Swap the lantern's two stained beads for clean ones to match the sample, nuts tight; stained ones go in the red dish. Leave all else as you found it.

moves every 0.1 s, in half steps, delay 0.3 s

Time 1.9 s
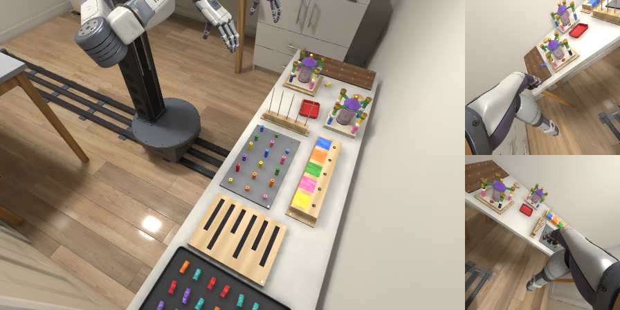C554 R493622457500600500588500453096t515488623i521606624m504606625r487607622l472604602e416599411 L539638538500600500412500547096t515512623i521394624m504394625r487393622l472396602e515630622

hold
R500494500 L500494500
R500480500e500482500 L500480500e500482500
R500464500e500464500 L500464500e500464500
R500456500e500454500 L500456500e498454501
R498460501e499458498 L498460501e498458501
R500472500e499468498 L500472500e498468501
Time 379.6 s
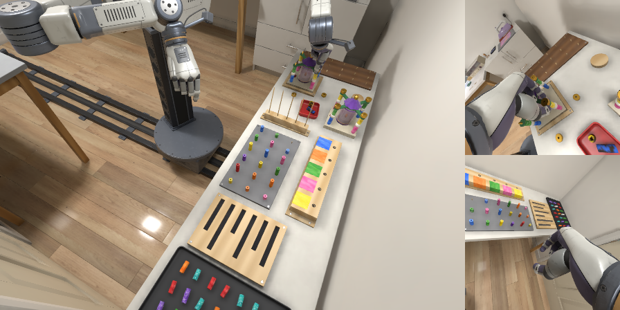C554 R473631401500600500537500407018t515524625i515569626m506543574r490540566l478539560e384583397 L590654468500600500442500418007t515469625i515438625m507456573r490459565l479461559e577583525

Lm500500497r500500497l501499498
Li503516495m500500497r500500497l500500498
hold
Lm500500497r500500497l500500498
L500500500500514500500
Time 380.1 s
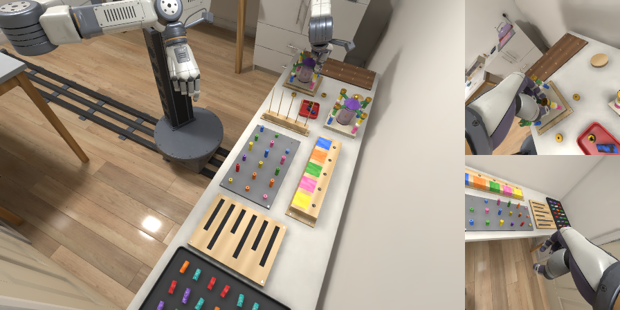C554 R473631401500600500537500407018t515524625i515569626m506543574r490540566l478539560e384583397 L590654468500600500442500418006t515468624i515438625m507456569r490459561l479460555e577583525

L500500500500538500500m500500497r500499497l500499498
L500500500499564498500e507480538
L501500502499588498500i502516494m500499498l500499498
L501500502500602500500
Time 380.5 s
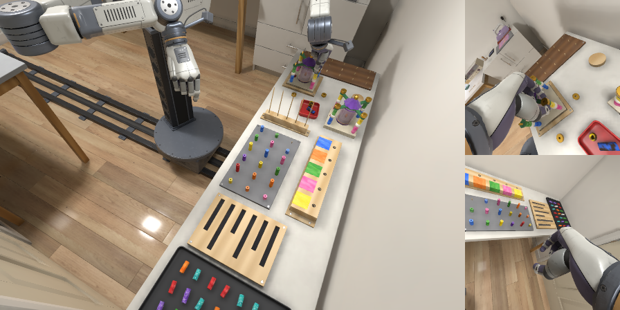C554 R473631401501600500537500407018t515524625i515569626m506543574r490540566l478539560e384583397 L590654468500600500433500426006t515468624i516438626m507456565r490459558l479460553e577582527

L503500500500604500500m500499498r499499499l500499499
L502500499500604500500e505496595
L500500500500606500500
L500500500498606501500
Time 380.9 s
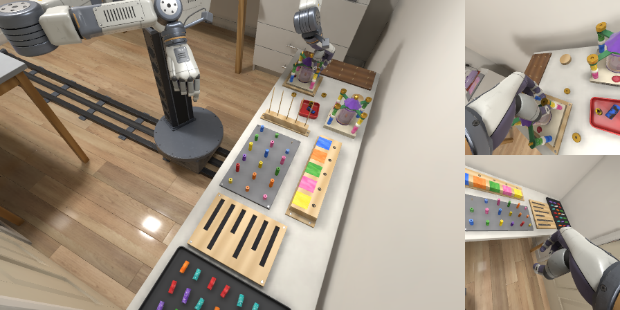C554 R473631401501600500537500407018t515524625i515569626m506543574r490540566l478539560e384583397 L590654468500600500401500485006t516468624i515438625m507455563r490459556l478459551e579580542

L500500500498604501500e490510591
L502498499498598501500
L502500499498588501500
L500500500498582501500
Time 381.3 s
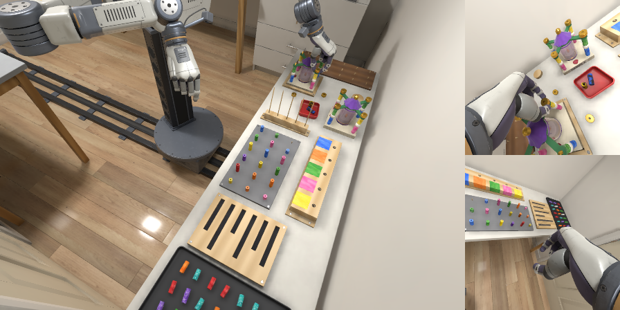C554 R473631401501600500537500407018t515524625i515569626m506543574r490540566l478539560e384583397 L590654468500600501418499557006t516468624i515438625m507455562r490458556l478458551e578581561

L500500500499574498500e495498519
L502500499499566498500
L503498500500564500500
L503500500500566500500
